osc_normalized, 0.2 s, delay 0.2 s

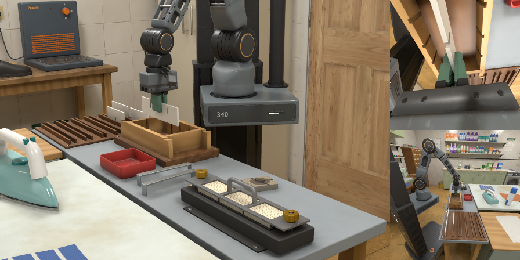R 310 -242 118, -1 -1 -100, 54 -84 0, 5. Base. Camera 1791 -193 460, -96 3 -27, 4 100 -2

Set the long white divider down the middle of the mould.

[0.000, 0.003, -0.006, 0.000, 0.000, 0.000, 0.99, 0.000, 0.000, 0.000]
